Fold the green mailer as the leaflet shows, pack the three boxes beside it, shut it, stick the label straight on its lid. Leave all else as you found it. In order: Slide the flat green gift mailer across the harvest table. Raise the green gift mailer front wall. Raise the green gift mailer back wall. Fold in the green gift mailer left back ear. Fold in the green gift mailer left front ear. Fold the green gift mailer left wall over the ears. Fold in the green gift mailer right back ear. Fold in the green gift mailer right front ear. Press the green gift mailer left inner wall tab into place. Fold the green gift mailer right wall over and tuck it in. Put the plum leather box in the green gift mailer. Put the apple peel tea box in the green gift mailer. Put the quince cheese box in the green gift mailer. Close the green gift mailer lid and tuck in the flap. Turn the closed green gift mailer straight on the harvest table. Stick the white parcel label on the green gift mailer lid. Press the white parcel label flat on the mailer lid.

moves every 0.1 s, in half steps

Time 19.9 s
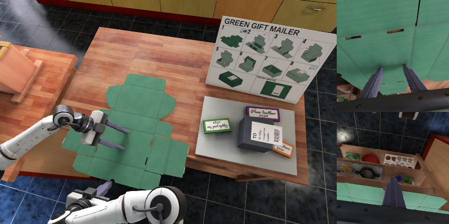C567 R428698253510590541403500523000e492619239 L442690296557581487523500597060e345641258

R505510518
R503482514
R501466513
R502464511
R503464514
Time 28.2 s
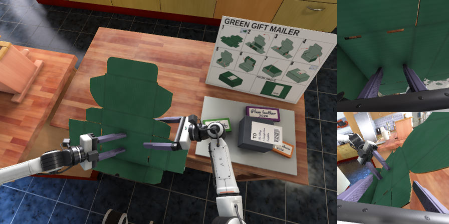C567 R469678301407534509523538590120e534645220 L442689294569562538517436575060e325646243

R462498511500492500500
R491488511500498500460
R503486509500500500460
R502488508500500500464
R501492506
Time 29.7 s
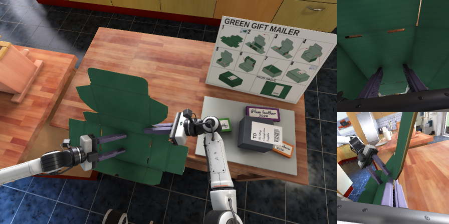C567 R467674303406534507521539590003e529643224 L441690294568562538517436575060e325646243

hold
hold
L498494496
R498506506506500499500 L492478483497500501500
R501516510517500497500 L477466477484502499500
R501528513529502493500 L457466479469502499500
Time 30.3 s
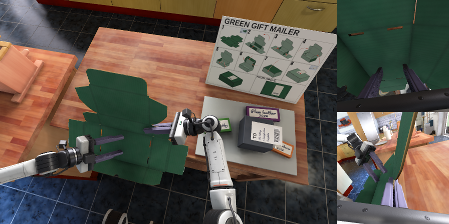C567 R466675304407535507521535591002e529643224 L439686291568565534518440578060e322642242

R501536513533502490500 L449466483462504499500
R502536508534500489500 L451466484462504499500
R501538506533500490500 L451464484462504499500
R502536501528500490500 L450466481461504498500
R502526501517500492500 L450466481461504498500
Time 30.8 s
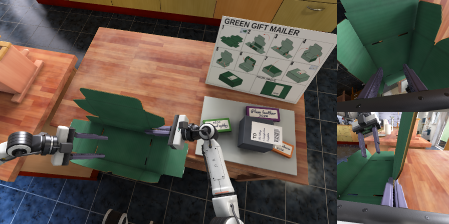C567 R466683305410539518522508597002e533648219 L425676286569572508520470593060e315633239

L449466483462504499500
L440470494462502499500
L428476507465502498497
L420490531479500498500
L415506552493496500494
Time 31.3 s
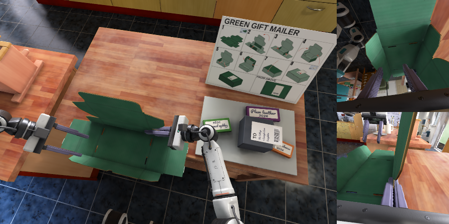C567 R466683305410539518522505597002e534649218 L406669287570569485521499598060e314630238

L415516564497494501500
L422516571
L448516583500496500500
L479518597501494503496
L511530591501494503500e566504560
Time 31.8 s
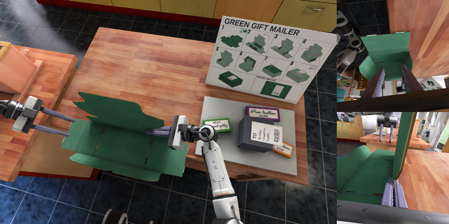C567 R466683305410539519523505597002e534649218 L390673308572569487517501599050e321632245

L532536574501494503500
L527524542
L512510515
L502504504
hold
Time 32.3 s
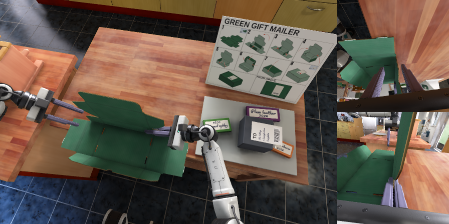C567 R466683305410539519523505597002e534648218 L394677318571569489515501599050e330633252

hold
hold
hold
L501502503
hold
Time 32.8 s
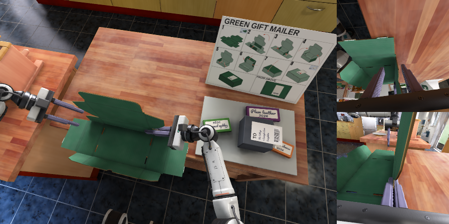C567 R466683305410539519523505597002e534648218 L394678318571569489514501599050e330633252

L502500501
hold
hold
R502510497 L527522496
R502508497 L551542488500498500500
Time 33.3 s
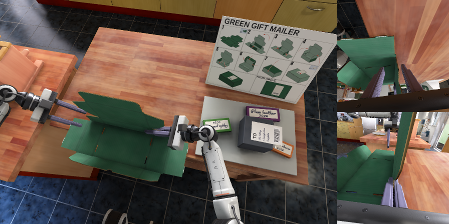C567 R466683305410539519523505597002e534648218 L398681317571570489514501599050e330634252

R501506498 L543538464500496500500
L521518442501494498500
L524506432501492496500
L539502430499490490500
L556500441498490482500
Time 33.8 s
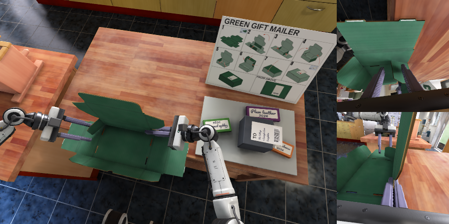C567 R466683305410539518522505597002e534648218 L408685302575566496506500600051e319637242

L565500457498490474500
L570500489499490473500
L569500519499492476500
L555498536500492486500
L531496537500494493500
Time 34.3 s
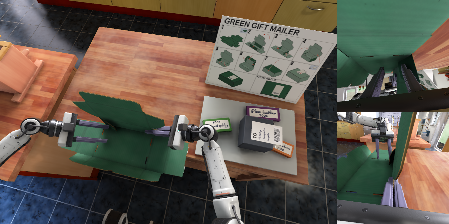C567 R466683305410539519523506597002e534648218 L424685303586551502498500600050e321644241

L479482524
L433468511
L410462503
L409466493501500503500
L420474469501504506500
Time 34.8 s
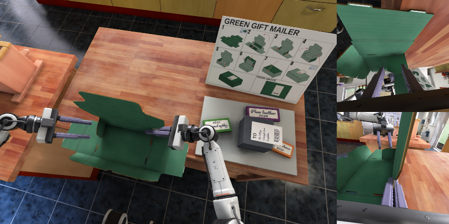C567 R466683305410539519523505597002e534649218 L406676304586551503497500600050e315639236

L433484441501510510500
L440490427499514512500
L444494422499516512503
L445496420501516513500
L446496419501514513500
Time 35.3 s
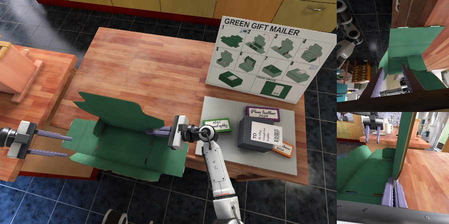C567 R466683305410539519523505597002e534649218 L389674283579560493509499600053e304628222

L455502415501514513500
L466508410498516513500
L477514408498516513500
L487520415499514512500
L512530453500508507500
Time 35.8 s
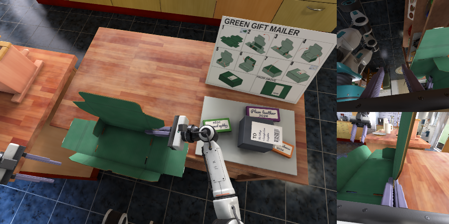C567 R466683305410539519523505597002e534649218 L382677260570569484522500598053e298614208

L533536493
L529526507
hold
hold
hold
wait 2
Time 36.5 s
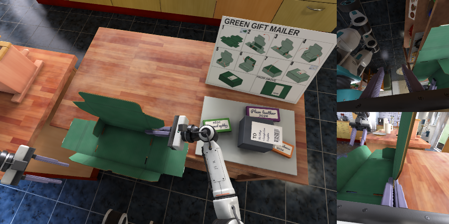C567 R466683305410539519523505597002e534648218 L387682261570569484522500597053e299617211

L499498502
hold
L499500502
hold
hold
L517514514500500500504
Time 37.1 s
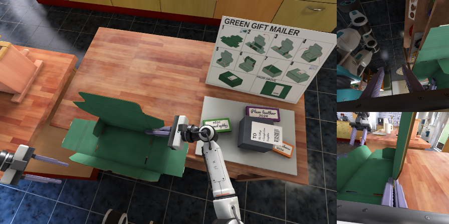C567 R466683305410539519523505597002e534649218 L387681261570569484522500597053e299617211

L532526531500500500512
L532520550
L528506562500500500518e527546556
L545502556499500494500e530540556
L566500541497500486497
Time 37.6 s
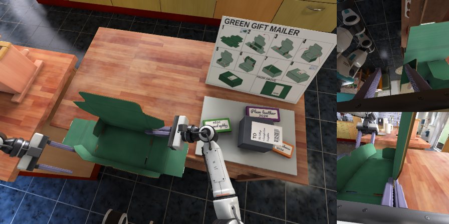C567 R466683305410539519523505597002e534649218 L396685274571568483523500597071e305630224

L577502517495500478500
L578500499494500472487
L564500483495498475500
L548498474497498483482
L532496499498500492500
